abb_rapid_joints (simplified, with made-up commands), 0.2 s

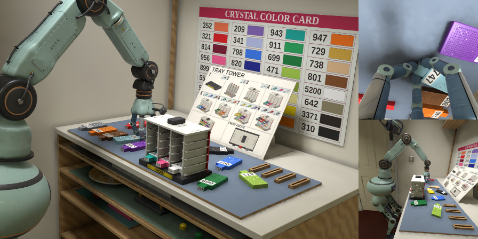R joints -5 29 103 -1 40 -160, 480 46 23, 0 1 -100, -97 24 0, 15, tips 0 -10 143, 17 6 146, -18 6 146. Torso joints 272. Base. Camera -471 -1240 527, 64 73 -26, 76 -65 5
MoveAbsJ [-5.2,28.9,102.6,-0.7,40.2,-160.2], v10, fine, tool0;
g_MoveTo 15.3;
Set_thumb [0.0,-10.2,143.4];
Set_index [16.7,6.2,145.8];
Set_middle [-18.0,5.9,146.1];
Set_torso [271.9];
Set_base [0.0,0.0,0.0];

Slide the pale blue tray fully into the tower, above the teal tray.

MoveAbsJ [-5.2,29.0,102.7,-1.0,40.0,-159.9], v10, fine, tool0;
g_MoveTo 0.3;
Set_thumb [0.0,2.1,136.4];
Set_index [-9.1,-4.9,128.6];
Set_middle [9.5,-5.0,129.4];
